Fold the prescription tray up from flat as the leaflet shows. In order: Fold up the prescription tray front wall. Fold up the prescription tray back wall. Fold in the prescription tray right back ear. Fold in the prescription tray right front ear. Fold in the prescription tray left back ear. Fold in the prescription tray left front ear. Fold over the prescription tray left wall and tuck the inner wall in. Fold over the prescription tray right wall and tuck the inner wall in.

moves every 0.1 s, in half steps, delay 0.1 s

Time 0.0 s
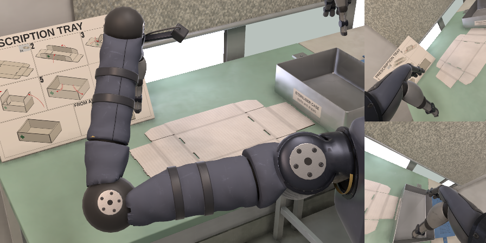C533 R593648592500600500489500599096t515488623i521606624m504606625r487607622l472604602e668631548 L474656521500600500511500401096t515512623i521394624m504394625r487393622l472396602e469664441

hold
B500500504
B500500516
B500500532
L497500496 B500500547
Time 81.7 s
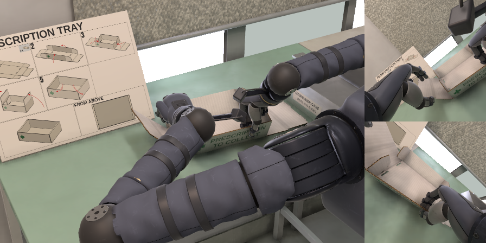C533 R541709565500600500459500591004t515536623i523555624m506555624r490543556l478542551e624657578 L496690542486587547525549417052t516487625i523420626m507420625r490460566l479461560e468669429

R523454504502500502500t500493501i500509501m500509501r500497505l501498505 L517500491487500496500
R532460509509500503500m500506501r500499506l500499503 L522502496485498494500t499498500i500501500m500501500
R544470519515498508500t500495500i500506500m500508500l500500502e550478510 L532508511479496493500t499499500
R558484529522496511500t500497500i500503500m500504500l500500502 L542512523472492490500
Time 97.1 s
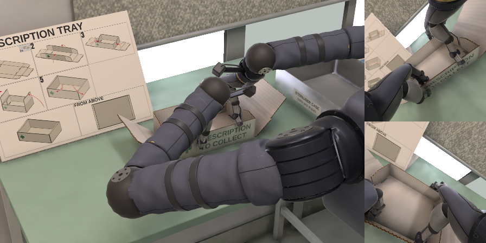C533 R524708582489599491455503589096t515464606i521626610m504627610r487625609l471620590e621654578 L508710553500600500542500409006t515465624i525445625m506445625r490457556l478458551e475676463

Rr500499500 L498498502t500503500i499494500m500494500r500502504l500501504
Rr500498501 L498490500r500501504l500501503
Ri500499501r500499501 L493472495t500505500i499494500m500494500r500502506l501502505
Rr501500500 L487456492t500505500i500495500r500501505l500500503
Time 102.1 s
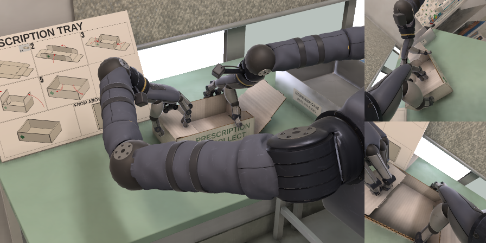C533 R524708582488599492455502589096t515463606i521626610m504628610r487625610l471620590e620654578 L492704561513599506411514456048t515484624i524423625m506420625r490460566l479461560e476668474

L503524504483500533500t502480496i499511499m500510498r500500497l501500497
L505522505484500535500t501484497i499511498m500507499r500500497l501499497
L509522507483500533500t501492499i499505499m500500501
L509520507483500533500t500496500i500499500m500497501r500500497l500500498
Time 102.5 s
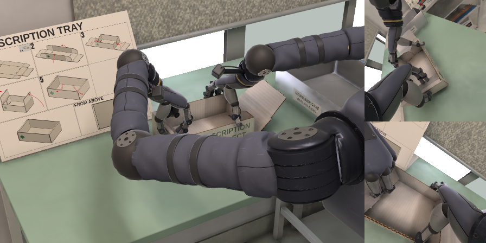C533 R523708582488599492455502589096t515463606i521626610m504628610r487625610l471620590e620654578 L491708560488599495411487456025t515472623i523433624m506432623r490460562l479461556e477664478

L507520507483500533500t500498500i500498501m500499501r500500499e513476530
L507520505483500533500t500499499m500501499r500500501l500500501e515478532
L503516504488500526500t500502500i501496501m500502501r500500506l500500506
L500510502494500513500t500501501m500502502
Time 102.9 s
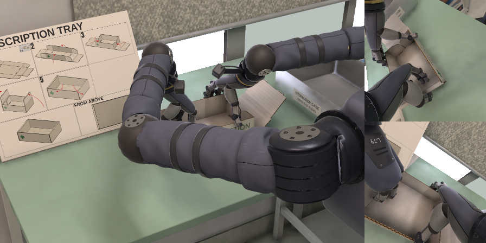C533 R524708582488599492455502589096t515463606i521626610m504628610r487625610l471620590e620654578 L492711561465592483418460459029t515476624i523433624m506431624r490460560l479461554e480660485

Lt500501501i500498501m500497502
Ri499499500 L496506501t501483497i499507499m500504499r500499500l500500499
L494506499t503466489i498516496m500512495r500500497l500500497
Lt505456481i498521493m499520491
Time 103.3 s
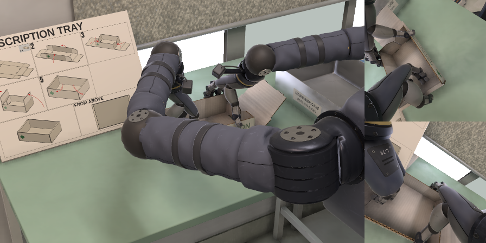C533 R524708582488599492455502589096t515463606i521625610m504628610r488625610l471620590e620654578 L492712561459589480420455461032t515478624i523431625m506430625r490460565l479461559e481659486

L500506500t504464484r500500497l501499497
Ri501499501r501499501 L502504502t504470486i498515495m500512495r500500497
Rt502503503 Lt504470485m500513495l501499498
Rr501498501 L500504502t504468485i498515495m500514495r500500497l500500498
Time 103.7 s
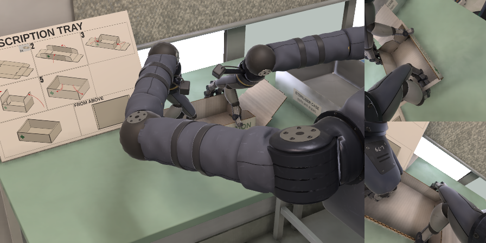C533 R524708582488599492455502589096t514464606i520626609m504628610r487625610l471620590e621654578 L490712560459589480420455460007t515464621i523442623m506441621r490460562l479460555e480659486

L498504498501500494500t504467484i498515494m499514494l500500498
Rt501503502 L493504497507500483500r500499497l500500498
L491502497512500474500
Ri500499501 L491502495513500469500i499516493l500499498
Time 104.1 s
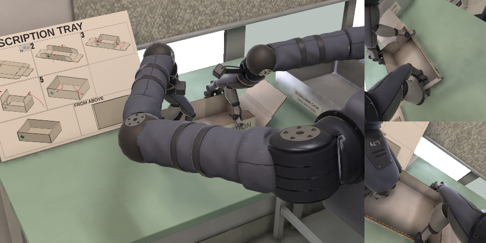C533 R524708582488599492455502589096t515464607i521626610m504628610r488625610l471620590e621654578 L490712560463591482418459460006t516463622i522443624m506441622r491460559l479460553e479660483

L489504496515500467500t504467483i498520492m499518492r499499499
L489504496515500467500
Rr500499501 L489502498515500467500i499522491m500519491r499499499l500499499
L486502500517498467500i504522490m504518490r500499499
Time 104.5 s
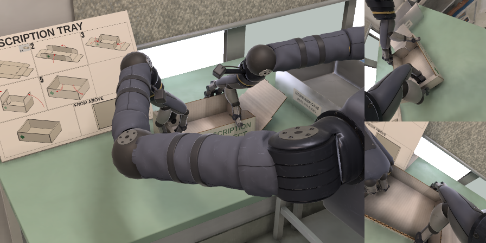C533 R524708582488599492455502589096t516463606i521626610m504628610r488625610l471620590e621654578 L490711559488599494411487457003t512460621i516442624m501442624r490459557l478459551e477665477

Rr500498501 L486502498517498467500
L489502496517500467500t504471485m500520488r500499499
L489502496516500465500
L489504498516498465500
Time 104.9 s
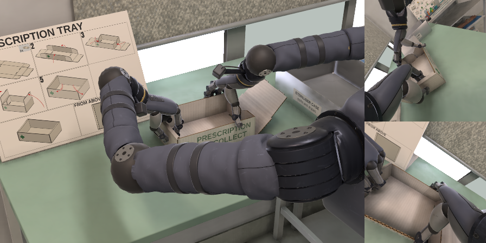C533 R524708582488599492455502589096t516463606i521626610m504628610r488625610l471620590e621654578 L489711559512599506411514457002t514459621i520442625m504442624r490457556l478458551e476670473

L489504498513498471500
hold
Rt499503503 Lt504472485m499521486r500500499
hold
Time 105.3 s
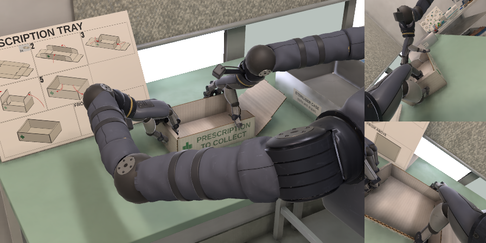C533 R524708582488599492455502589096t516463606i521626610m504628610r488625609l471620590e621654578 L489711559529594516415533460002t514459621i520442625m506442625r490457557l478458551e478674472

Rt499503502
R498506502t499501501r500499501 L498506500499498494500t503473486
R498498502t500500499i500499500r500499500 L500514502501498492500
R498494502t500499499i500501499m500501499r500501499l500501499 L501522504501498492500
R498494502 L503528504
